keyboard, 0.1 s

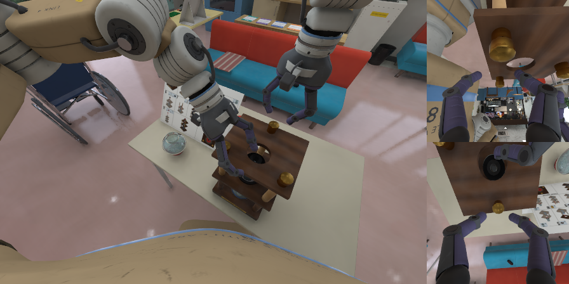R 168 261 275, 0 100 1, -73 -1 68, 40, tips 0 -29 146, 0 28 146. L 75 297 168, 54 77 -34, 53 0 85, 60, tips 0 39 146, 0 -38 146. Base. Head 4 54. Camera 635, 0 81 58, 100 0 0

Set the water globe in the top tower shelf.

R> d3 r2 q2 x1 L> a15 r10 w10 q2 j1
